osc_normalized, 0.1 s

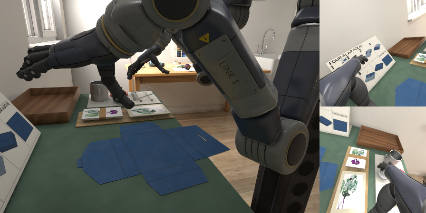R 392 -269 140, -9 31 -95, 96 -24 -17, 96, tips 15 -36 107, 21 130 107, 4 131 108, -13 131 104, -30 123 86. L 554 228 217, 16 -40 -90, -90 31 -30, 96, tips 15 36 106, 21 -130 107, 4 -130 108, -13 -131 104, -30 -123 86. Base. Camera 476 591 317, -15 -93 -33, -99 15 2

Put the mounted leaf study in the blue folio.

[-0.016, 0.029, -0.028, -0.041, 0.022, 0.244, -1.00, 0.000, 0.000, 0.000, 0.000, 0.000, 0.000, 0.000, 0.000, 0.000, 0.000, 0.000, 0.000, 0.000, 0.000, 0.000, 0.000, 0.000, 0.000, 0.000, 0.000, 0.000, -1.00, 0.000, 0.000, 0.000, 0.000, 0.000, 0.000, 0.000, 0.000, 0.000, 0.000, 0.000, 0.000, 0.000, 0.000, 0.000, 0.000, 0.000, 0.000]
